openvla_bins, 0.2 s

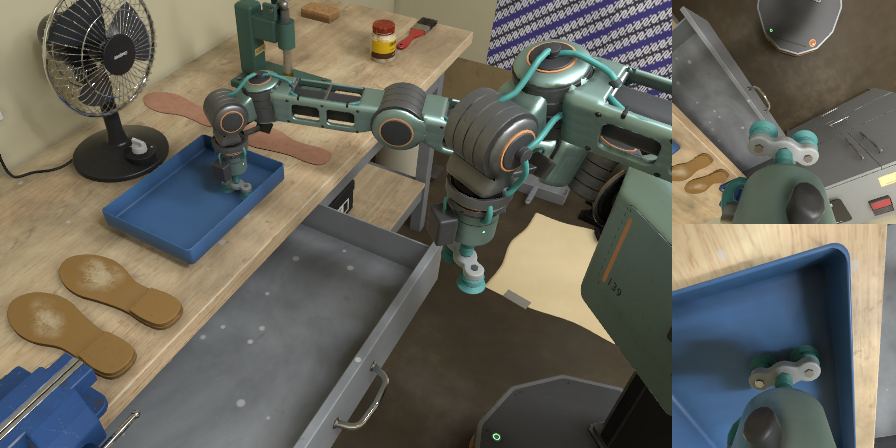R -201 -65 1228, 1 74 68, 86 34 -38, 0. L 149 53 705, 0 74 67, 25 65 -72, 40. Camera 1599, 0 -74 -67

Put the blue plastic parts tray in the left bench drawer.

128 116 117 128 128 128 0 128 128 128 128 128 128 255
